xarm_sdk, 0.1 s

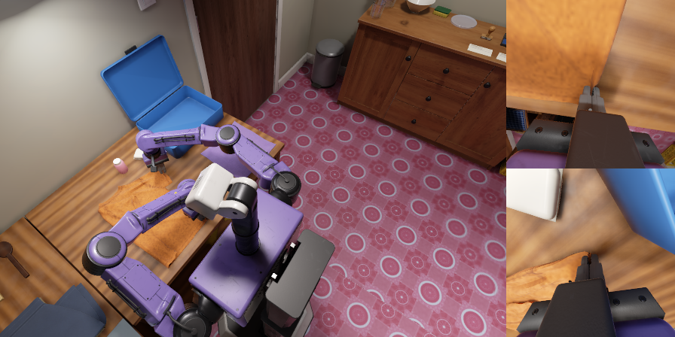R 643 -148 14, 0 0 -100, -52 -85 0, 5. L 346 -65 14, 0 0 -100, -2 -100 0, 4. Base. Camera -128 196 1085, 33 -45 -83, -83 -56 -3
right.set_servo_cartesian([643.5, -147.6, 14.2, -179.9, -0.1, -31.7])
right.set_gripper_position(46)
left.set_servo_cartesian([345.9, -65.0, 14.3, 180.0, -0.2, -1.0])
left.set_gripper_position(38)
base.move(0.0, 0.0, 0.0)

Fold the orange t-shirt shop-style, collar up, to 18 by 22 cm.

right.set_servo_cartesian([645.6, -145.1, 11.1, -179.9, 0.0, -31.6])
right.set_gripper_position(62)
left.set_servo_cartesian([346.6, -61.5, 12.2, 180.1, -0.1, -1.0])
left.set_gripper_position(0)
base.move(0.1, 0.0, 0.0)
